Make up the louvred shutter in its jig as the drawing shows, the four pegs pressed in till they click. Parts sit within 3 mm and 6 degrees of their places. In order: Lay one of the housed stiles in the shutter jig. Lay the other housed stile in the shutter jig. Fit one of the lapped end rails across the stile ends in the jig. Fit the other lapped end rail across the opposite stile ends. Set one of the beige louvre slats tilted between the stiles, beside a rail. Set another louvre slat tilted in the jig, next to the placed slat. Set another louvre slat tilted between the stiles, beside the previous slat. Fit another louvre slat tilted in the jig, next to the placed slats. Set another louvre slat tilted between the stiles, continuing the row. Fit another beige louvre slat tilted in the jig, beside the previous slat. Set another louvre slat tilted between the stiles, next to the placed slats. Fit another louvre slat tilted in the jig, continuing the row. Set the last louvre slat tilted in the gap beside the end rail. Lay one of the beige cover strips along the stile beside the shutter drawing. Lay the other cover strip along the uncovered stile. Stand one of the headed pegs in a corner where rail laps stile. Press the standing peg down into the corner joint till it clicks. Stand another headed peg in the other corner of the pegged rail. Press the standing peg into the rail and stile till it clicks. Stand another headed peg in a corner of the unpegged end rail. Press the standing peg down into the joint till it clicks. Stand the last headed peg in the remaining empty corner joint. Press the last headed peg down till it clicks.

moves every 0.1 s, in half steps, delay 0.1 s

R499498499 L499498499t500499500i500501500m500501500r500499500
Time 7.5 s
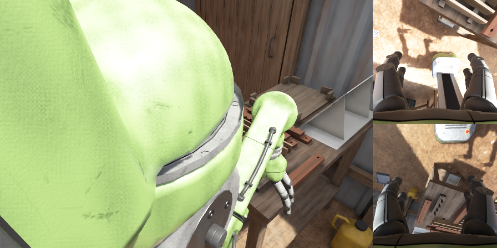C537 R534631343500600500414500551126t518426647i518574647m482574647r482426647e491596286 L461643429500600500586500449126t518574647i518426647m482426647r482574647e422595364

R506494511500502500500 L491500497500490500500t500494500i500506500m500506500r500494500
R518490531 L480502495501474501500t500488500i500512500m500512500r500488500
R537482554500506500500 L467506491500456503500t500489500i500512500m500512500r500488500
R557474573500510500500 L456508491500440503500t500491500i500511500m500511500r500489500
R579466574501510499500 L447510489499430504500t500494500i500511500m500511500r500489500
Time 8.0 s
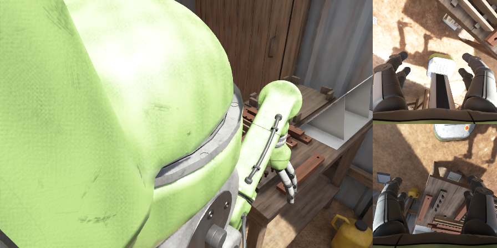C537 R542628354499600499416500555126t518426647i518574647m482574647r482426647e499592297 L455644427499600500597501477105t518561647i518440647m482440647r482560647e419598362

R597462561503510497500 L444510489499424504500t500495500i500511500m500511500r500489500
R604462538503512497500 L443508488500422506500t500495500i500511500m500511500r500489500
R604464515501512499500 L442508486500422506500t500493500i500511500m500511500r500489500
R586472502503508497500 L443508485497424506500t500492500i500511500m500511500r500489500
R562480495503506497500 L443510485496424504500t500491500i500512500m500512500r500488500
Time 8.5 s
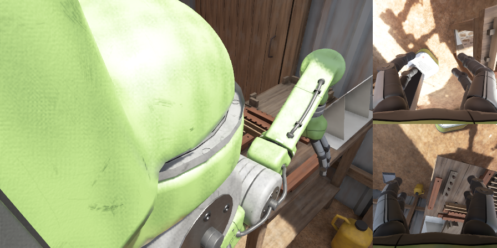C537 R568619364499600499422500562126t518426647i518574647m482574647r482426647e518583312 L440647424496600497588505547078t518551647i518457647m482457647r482543647e413603357

R534488493 L440510488496422504500t500491500i500511500m500511500r500489500e483502492
R513494495 L440510490496422504500t500491500i500505500m500505500r500495500
L442510489496424504500t500492500i500504500m500504500r500496500
L440512488494422503500t500494500i500501500m500501500r500499500
L442510489496422502500t500492499i500515497m500515497r500485497
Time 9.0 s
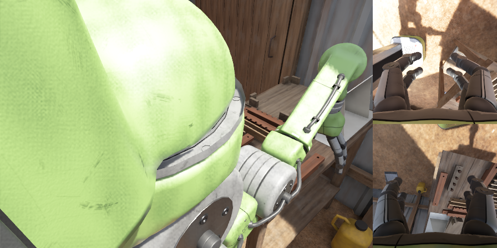C537 R572618363500600500423500564126t518426647i518574647m482574647r482426647e521582313 L425650421497600491535510593056t518538647i518466647m482466647r482534647e408605354

L442510489496424502500t500498500i500501500m500501500r500499500
L443508488496424502500t500495499i500504499m500504499r500496499
L442510486494422500500t500499500i500494501m500494501r500506501
L442510486496422499500
L440510488496424499500
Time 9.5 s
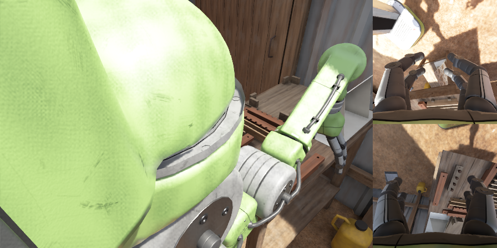C537 R572618363500600500423500564126t518426647i518574647m482574647r482426647e521582313 L410653418506599488464514592048t518532646i518469646m482469646r482531646e402609351

L440510488496424499500
L440510488494424497500
L442510486496424496500
L443510485497424497500
L442510486497422497500
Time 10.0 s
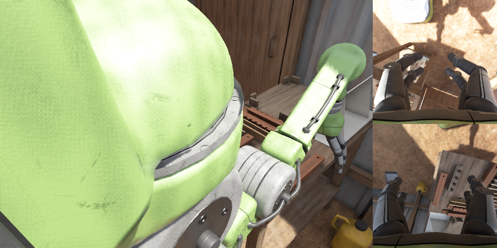C537 R572618363500600500423500563126t518426647i518574647m482574647r482426647e521582313 L394656415517598492413519545049t518533646i518468647m482468647r482532647e398615347

L443508488497422497500
Re493470493 L444508486498426496500
L447508486500430497500
L457508490499444499500
L471504492499460499500
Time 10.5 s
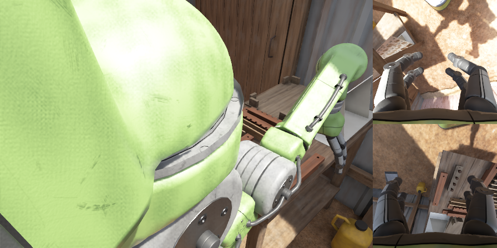C537 R572618363500600500423500563126t518426647i518574647m482574647r482426647e520578312 L380658412522598504404522483049t518533646i518468647m482468647r482532647e396622343

L483502495500476500500
hold
hold
hold
hold
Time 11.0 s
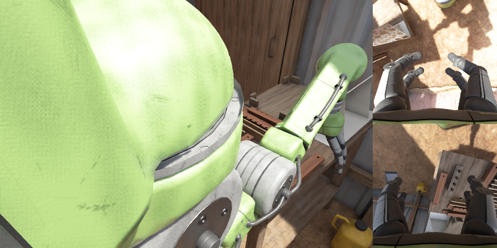C537 R572618363500600500423500563126t518426647i518574647m482574647r482426647e520579312 L378659412521598506406522473049t518533646i518468647m482468647r482532647e396623342

hold
R498498496 L500498497
hold
R498498496
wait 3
B501505495
B504512488
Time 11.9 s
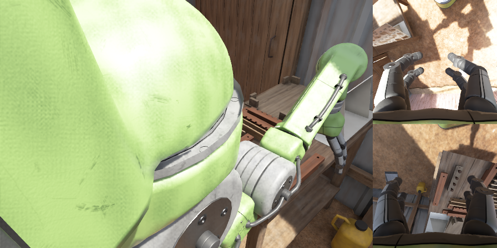C537 R572618363500600500423500564126t518426647i518574647m482574647r482426647e519578312 L379658412521598506406522473049t518533646i518468647m482468647r482532647e396623343

B507520480
L494502503 B509527473
B511535465
B514542459
B516547453
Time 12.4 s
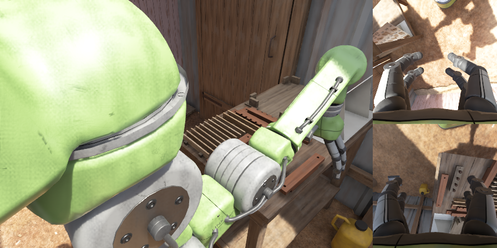C537 R569618360500600500431500572126t518426647i518574647m482574647r482426647e511578315 L382658430522598504404522484049t518533646i518468647m482468647r482532647e391623359

B518552448
B519556443
B521559440
B522561438
B523563437
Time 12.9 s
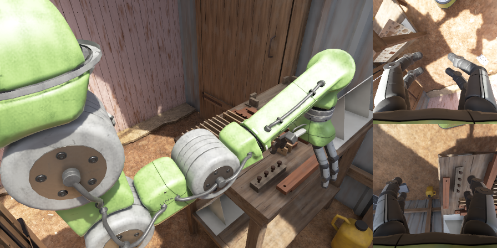C537 R562618355500600500447500585126t518426647i518574647m482574647r482426647e496578324 L394658464522598499403522505049t518533646i518468647m482468647r482532647e388623392

B523563436
B522562436
B521560438
B520558442
B519554446
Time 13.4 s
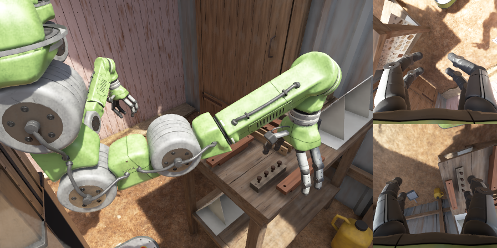C537 R553617353500600500468500595126t518426647i518574647m482574647r482426647e482578337 L415659497521598494406522527049t518533646i518468647m482468647r482532647e393623428

B517549450
B515543456
B513537463
B510531469
B507523476
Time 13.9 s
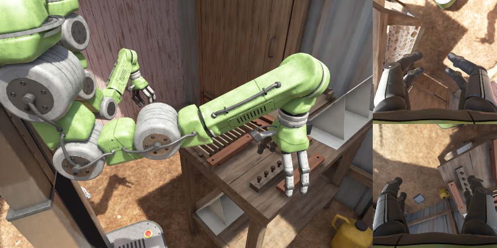C537 R548618352500600500483500599126t518426647i518574647m482574647r482426647e474578347 L433659515520598491412522541049t518533646i518468647m482468647r482532647e401623451

B505516484
B502508493
B500503497
B499503496
B498508491
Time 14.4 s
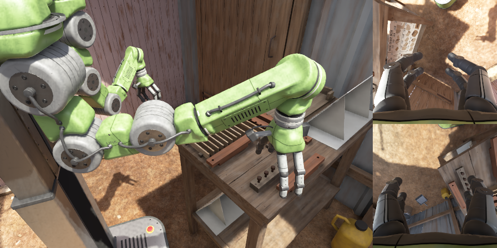C537 R546618350500600500487500599126t518426647i518574647m482574647r482426647e472578349 L437658518520598490413522544049t518533646i518468647m482468647r482532647e403623455

B496513486
L497502506499500499500 B495517482
B495520478
B494524473
L497500500 B493528469
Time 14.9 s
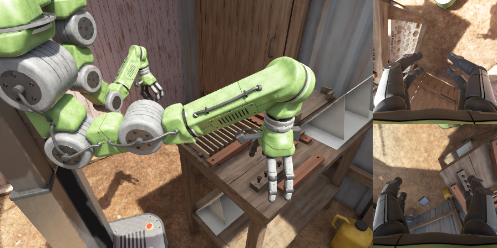C537 R538618348500600500494500600126t518426647i518574647m482574647r482426647e464578352 L442658523519597488417523550049t518533646i518468647m482468647r482532647e403623463

B492531465
B492535461
B491539457
B491542452
B490545450
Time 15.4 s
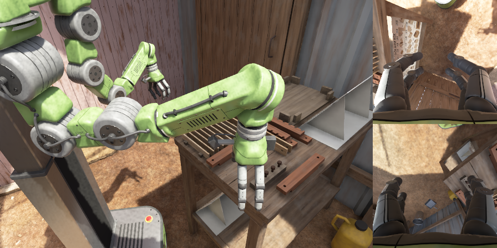C537 R520618344500600500509500600126t518426647i518574647m482574647r482426647e448578359 L452658532517597486425522562049t518533646i518468647m482468647r482532647e404623479

B489548447
B488551444
B487553441
B487556438
B487558436
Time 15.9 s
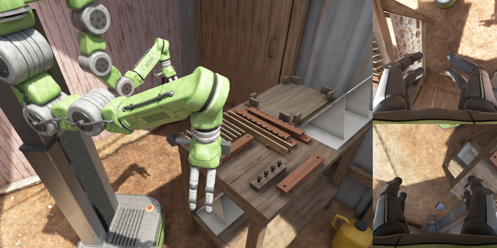C537 R496618344500600500530500595126t518426647i518574647m482574647r482426647e428579374 L468658542514597482440522577049t518533646i518468647m482468647r482532647e410623500

B487561433
B484564430
B485564430
B485566428
B486567426
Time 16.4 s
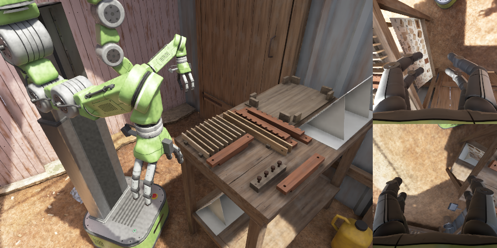C537 R463616352501600500554500584126t518426647i518574647m482574647r482426647e408578397 L488658550510597479462523590049t518533646i518468647m482468647r482532647e423623523

B487568425
B488569424
B487569424
B486570423
B485569423
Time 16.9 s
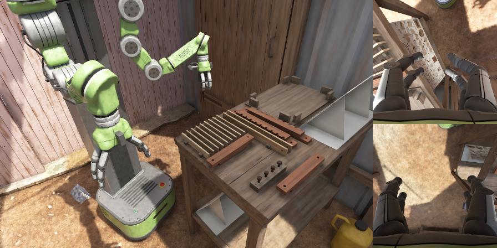C537 R437618366500600500575500566126t518426647i518574647m482574647r482426647e395578427 L517659550502597478489522597049t518533646i518468647m482468647r482532647e445623544

B485569424
B486569424
B486569424
B486567426
B486566428
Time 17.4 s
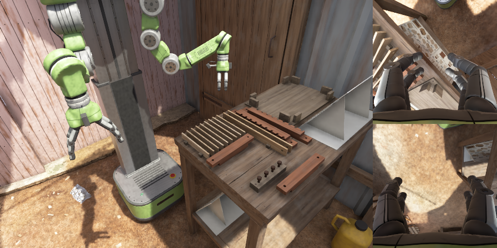C537 R413618390500600500591500542126t518426647i518574647m482574647r482426647e390578459 L541658544496597478516523596049t518533646i518468647m482468647r482532647e471623558

B486565428
B487563430
B487561433
B487559435
B487557437
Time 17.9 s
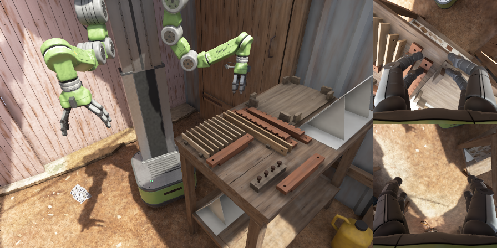C537 R398617416500600500598500518126t518426647i518574647m482574647r482426647e393578489 L561658532491597479540523589049t518533646i518468647m482468647r482532647e497623563

B488555439
B488552442
B489549445
B489547448
B490543452
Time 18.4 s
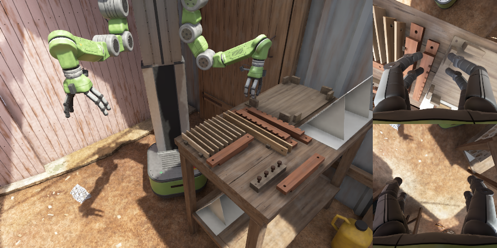C537 R391618440500600500600500496126t518426647i518574647m482574647r482426647e402578512 L575658519487597482558523578049t518533646i518468647m482468647r482532647e519623563

B490540456
B491537460
B492533463
B493529467
B494526471
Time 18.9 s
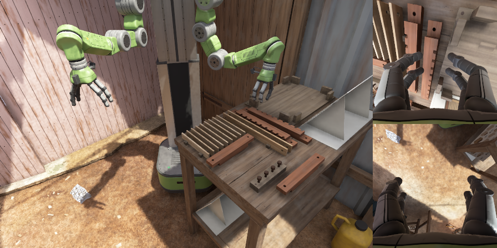C537 R390617457500600500598500482126t518426647i518574647m482574647r482426647e411578527 L583659508484597484569523569049t518533646i518468647m482468647r482532647e534623560

B494522475
B495518480
B496514485
B497510489
B498506493
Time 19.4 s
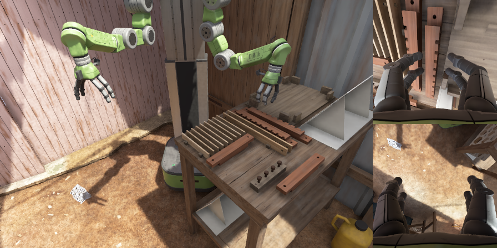C537 R390617465500600500597500475126t518426647i518574647m482574647r482426647e416578533 L586659502483597485574523564049t518533646i518468647m482468647r482532647e541623558

hold
hold
L496498499
L494502486500502500500
L492508471500504500500
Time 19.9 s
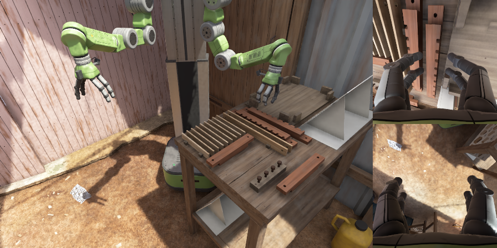C537 R389618465500600500597500474126t518426647i518574647m482574647r482426647e416578534 L585659501483597486574522563049t518533646i518468647m482468647r482532647e541623557

L492526465500506500500
L493540469
L495540482499502499500
L497532494
L497516503
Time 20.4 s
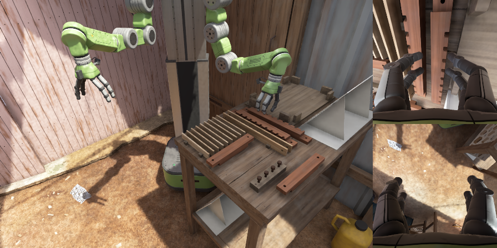C537 R390618465500600500597500474126t518426647i518574647m482574647r482426647e416578534 L584668494483598486576522561049t518533646i518468647m482468647r482532647e542626555

hold
hold
hold
hold
L502502504499500501500
L503510506
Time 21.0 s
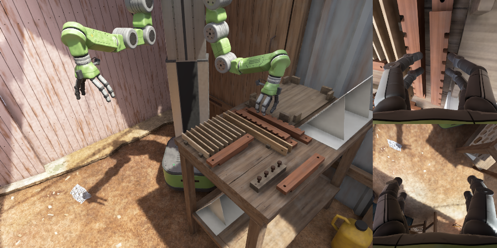C537 R389618465500600500597500474126t518426647i518574647m482574647r482426647e416578534 L584668494483598486576522561049t518533646i518468647m482468647r482532647e542626556

L503530506
L502546504
L500534503
hold
hold
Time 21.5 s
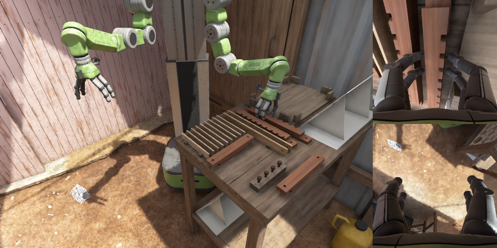C537 R390618465500600500597500474126t518426647i518574647m482574647r482426647e416578534 L584676495482597486576523561049t518533646i518468647m482468647r482532647e541627557

hold
L499500501t500495500i500505500m500505500r500495500
hold
L500502503t500495500i500505500m500505500r500495500
L500502503t500495500i500505500m500505500r500495500
Lt500495500i500501500m500501500r500495500
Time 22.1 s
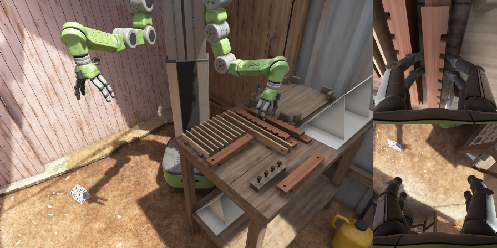C537 R389618465500600500597500474126t518426647i518574647m482574647r482426647e416578534 L584676495482597485576523561040t518528646i518472647m482472647r482528647e541627557

L499502501t500495499i500509498m500509498r500492498
Lt500484494i500526491m500526491r500476491
Lt500473489i500540481m500540481r500462482
L499498501t500471487i500543478m500543478r500459479
L499490501
L500470500t500471487i500541479m500540479r500459479
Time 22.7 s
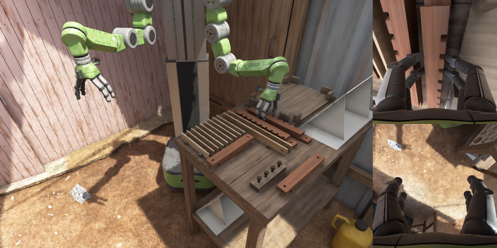C537 R390618465500600500597500474126t518426647i518574647m482574647r482426647e416578534 L584676495482597486576523561035t518525646i518475646m482475646r482525646e541627557

L503446503
L507420510500506500500i500540480
L511404521500512500500
L530422547500530500500
L549454576501550499500
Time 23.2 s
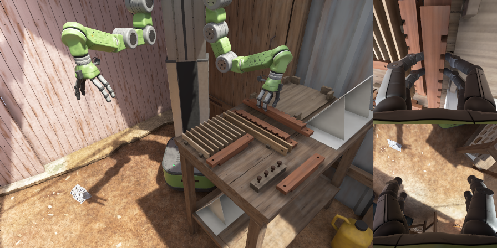C537 R390618465500600500597500474126t518426647i518574647m482574647r482426647e416578534 L586659498482597487580523556034t519525646i518475646m482475646r482525646e544621555

L558474593503560497500
L562484597501562496500
L562488597501562496500
L559490597501562496500
L559488597501562496500
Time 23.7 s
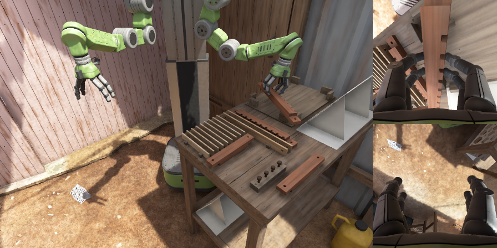C537 R390618465500600500597500474126t518426647i518574647m482574647r482426647e416578534 L601655522480598500598520506034t518525646i518475646m482475646r482525646e547606558

L561488599501562496500
L561488599501564496500
L561488599500562494500
L561488599500562494500
L558490599500562494500
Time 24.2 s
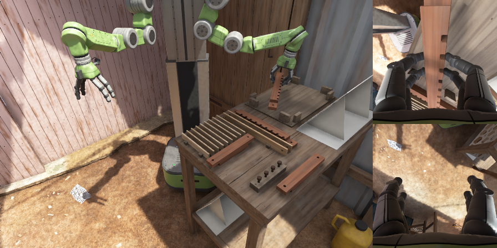C537 R390618465500600500597500474126t518426647i518574647m482574647r482426647e416578534 L617652548485598510586518452034t519525646i518475646m482475646r482525646e553599561

L554500592500558494500
L546510579501550496500
L528524552500530497500
L512532522500512497500
L500524506
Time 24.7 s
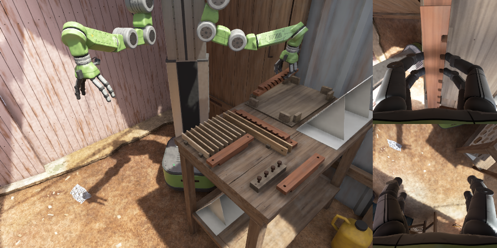C537 R390618466500600500597500474126t518426647i518574647m482574647r482426647e416578534 L628656567493599514560516422034t518525646i518475646m482475646r482525646e556601564

Le500480500
Le501476501
hold
Re500502500 Le503486500
L500498503499500501500
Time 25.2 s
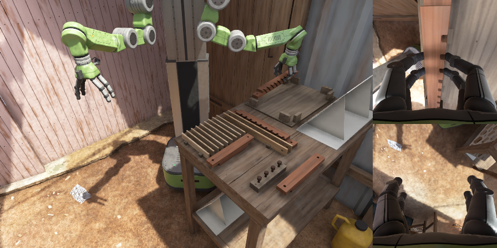C537 R390618465500600500597500474126t518426647i518574647m482574647r482426647e416579534 L628658567494599515560516422034t518525646i518475646m482475646r482525646e555599564

hold
hold
L500494503499500504500
L500494503499500507500
L500502503
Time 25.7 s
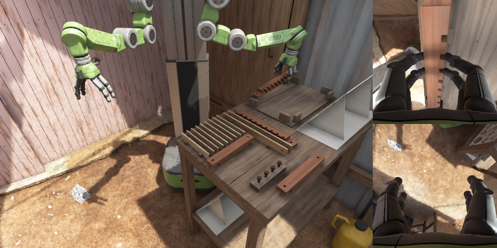C537 R390618465500600500597500474126t518426647i518574647m482574647r482426647e416579534 L628658567492599515560517421034t518525646i518475646m482475646r482525646e557598564

L500512503
L499518501
L497518500
L492512500
L487506499499500501500
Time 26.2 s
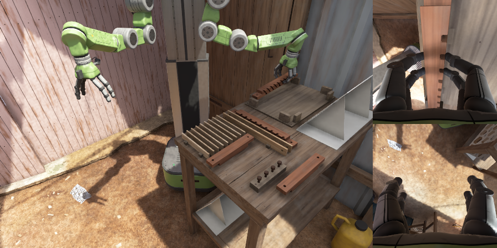C537 R390618465500600500597500474126t518426647i518574647m482574647r482426647e416579534 L628663567491598515559517421034t519525646i518475646m482475646r482525646e557600564

L490508502496500504500
L495514506493500507500
L499522507
L500526506
L500528506
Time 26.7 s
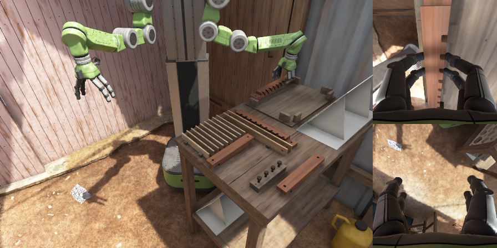C537 R390618465500600500597500474126t518426647i518574647m482574647r482426647e416579534 L627667568488599512559517421034t519525646i518475646m482475646r482525646e558601565

L499528504
L499524504
L500518503
L500508503
hold
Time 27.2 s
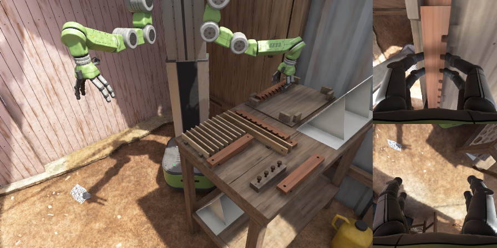C537 R390618465500600500597500474126t518426647i518574647m482574647r482426647e416579534 L627674568488598512559517421034t518525646i518475646m482475646r482525646e559603565

hold
L497500503t500477491i500531488m500531487r500467486
Lt500492498i500511497m500511497r500488497
Lt500501500i500500501m500500501r500500501
Lt500501500i500499500m500499500r500501500
L499500501t500501500i500499500m500499500r500501500
L499496501t500501499i500498499m500498499r500501499
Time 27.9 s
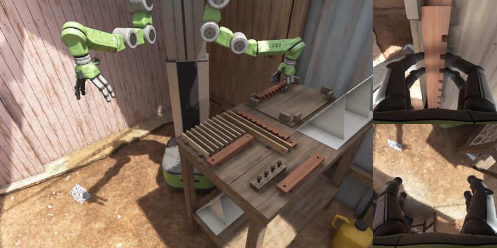C537 R390618465500600500597500474126t518426647i518574647m482574647r482426647e416579534 L627674568488599512559517421039t518528646i518473646m482473646r482528647e559603565

L499474501t500504500i500496500m500496500r500504500
L496450496500498500500t500505500i500495500m500495500r500505500
L481440468500484500500
L461446436501466501500t500501500r500502500
L446466411501454501500
